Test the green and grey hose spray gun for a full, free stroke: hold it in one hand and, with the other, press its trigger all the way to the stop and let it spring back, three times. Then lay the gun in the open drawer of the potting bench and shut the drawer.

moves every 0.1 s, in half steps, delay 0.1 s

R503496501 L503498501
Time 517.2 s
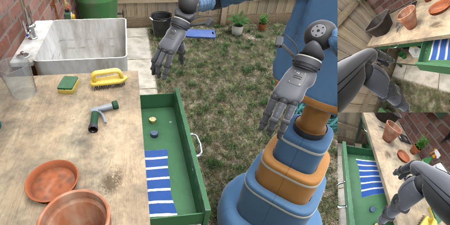C540 R511625457500600500439500421096t517487622i529606624m506607625r482607621e556593546 L578617385500600500561500579096t517513622i529394623m506393625r482393621e652570352

R503500501 L503500501e498514504
R503510501e501522494 L503510501e501540504
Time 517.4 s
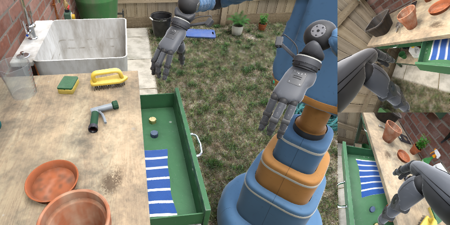C540 R511625457500600500439500421096t517487622i529606624m506607625r482607621e556593546 L578617385500600500561500579096t517513622i529394623m506393625r482393621e652570352

R503522501e504542492 L503524501e501562504
R503532501e503552491 L504534499e499574506
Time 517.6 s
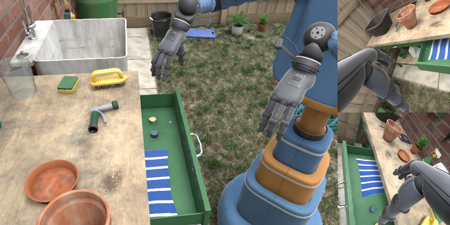C540 R511627457500600500439500421096t517487622i529606624m506607625r482607621e556595546 L578619385500600500561500579096t517513622i529394623m506393625r482393621e652574352

R503542501e504556492 L503542501e500582507
R503550501e507558493 L503552501e500586510
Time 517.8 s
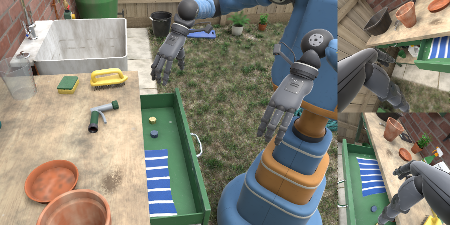C540 R511632457500600500439500421096t517487622i529606623m506607625r482607621e557601545 L578624385500600500561500579096t517513622i529394623m506393625r482393621e652582353

R504544499e504552492 L503546501e500576507
R504538499e501546494 L503538501e499564506
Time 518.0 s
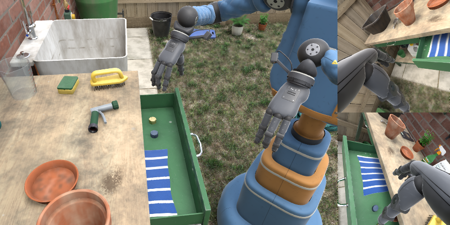C540 R511638457500600500439500421096t517487622i529606624m506607625r482607621e558607544 L578630385501600500561499579096t517513622i529394623m506393625r482393621e653592354

R503536501e501544494 L503536501e496560505
R503536501e501546494 L504538502e496562505
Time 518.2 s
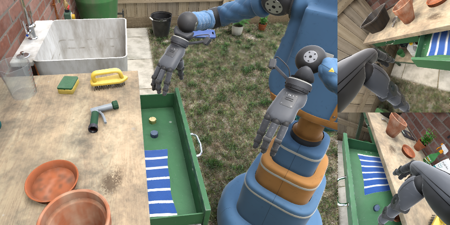C540 R511642457500600500439500421096t517487622i529606624m506607625r482607621e558613544 L578634385500600500561500579096t517513622i529394623m506393625r482393621e652599354

R503538501e501548494 L503538501e496562505
R503538501e501548494 L504540499e496562505
